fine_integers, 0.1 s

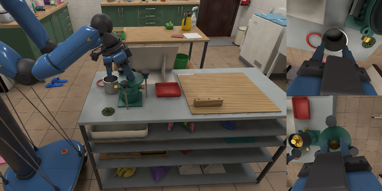R 671 -71 316, 38 10 -92, 24 -97 0, 36. L 512 264 139, 0 0 -100, 10 -99 0, 58. Base. Camera 729 -718 682, -1 80 -59, 100 0 -1
67083,-7144,31641,-30042,-3681,-6127,3550,51172,26370,13919,31368,1634,-12,5846,0,0,0

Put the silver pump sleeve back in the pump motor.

66999,-7147,31855,-30035,-3680,-6159,0,51113,26334,11556,31366,1622,-28,5846,-1,1,-1
